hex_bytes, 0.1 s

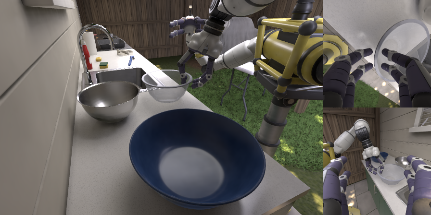R 172 106 1081, -10 7 -99, -99 2 10, 202, tips 29 -117 235, 29 116 235, -29 116 235, -29 -116 235. L 141 313 806, -31 95 8, -92 -32 24, 30, tips 29 28 234, 29 -28 235, -29 -28 235, -29 28 235. Camera 427, -1 51 86, 100 1 0

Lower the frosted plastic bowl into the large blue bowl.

8007FF8008008008000008008008008008008008008008008008008007FF800800800800800E1D80080080080080D7F380080D7F38007F37F3
